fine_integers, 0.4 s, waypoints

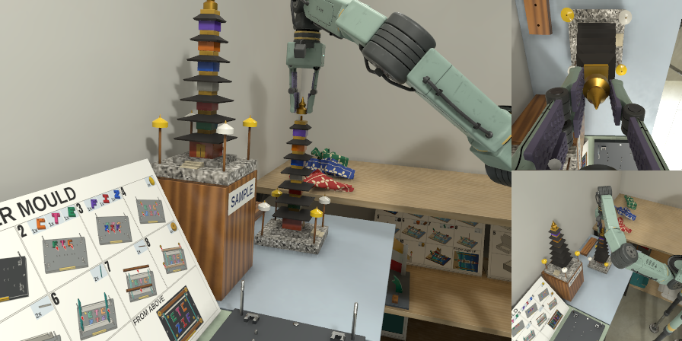R 716 -35 349, 0 0 -100, -99 -17 0, 25. Base. Camera 300 1048 427, 43 -88 -21, -89 -45 5
71562,-3530,34869,23952,-20277,46,2473,0,0,0

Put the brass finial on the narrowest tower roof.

71509,-3349,34166,23944,-20284,38,1714,7,5,1
